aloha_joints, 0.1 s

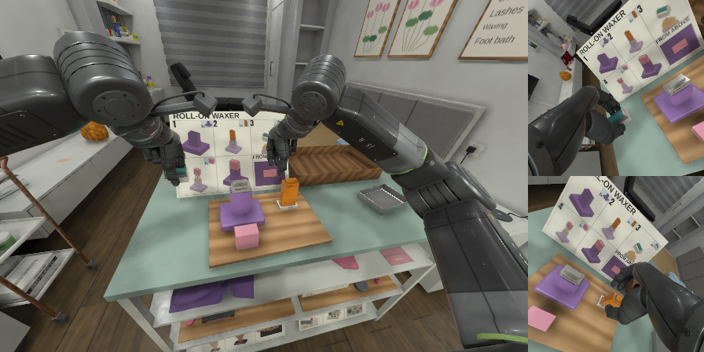R joints 107 42 -62 104 -111 103 -124, 537 -190 200, 0 0 -100, 100 -4 0, 37, tips 15 21 124, 24 72 125, 6 73 125, -10 40 66, -21 39 59. L joints 122 26 -81 97 77 -92 68, 536 51 204, 0 0 -100, -100 4 0, 18, tips 16 -31 124, 24 -64 125, 7 -64 125, -10 -42 57, -22 -41 52. Torso joints 178. Camera 171 -29 429, 79 -27 -55, -29 -95 5
[2.125, 0.454, -1.422, 1.694, 1.347, -1.600, 1.185, 0.19, 0.016, -0.031, 0.124, 0.024, -0.064, 0.125, 0.007, -0.064, 0.125, -0.010, -0.042, 0.057, -0.022, -0.041, 0.052, 1.871, 0.734, -1.084, 1.810, -1.930, 1.793, -2.165, 0.39, 0.015, 0.021, 0.124, 0.024, 0.072, 0.125, 0.006, 0.073, 0.125, -0.010, 0.040, 0.066, -0.021, 0.039, 0.059, 0.178]

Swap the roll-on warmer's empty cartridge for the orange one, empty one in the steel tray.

[2.124, 0.602, -1.405, 1.782, 1.372, -1.603, 1.124, 0.03, 0.018, -0.054, 0.116, 0.022, -0.052, 0.121, 0.006, -0.051, 0.120, -0.011, -0.042, 0.056, -0.022, -0.042, 0.051, 1.905, 0.590, -1.150, 1.736, -1.963, 1.781, -2.085, 0.39, 0.015, 0.020, 0.124, 0.024, 0.073, 0.125, 0.006, 0.073, 0.125, -0.010, 0.040, 0.066, -0.021, 0.039, 0.059, 0.177]
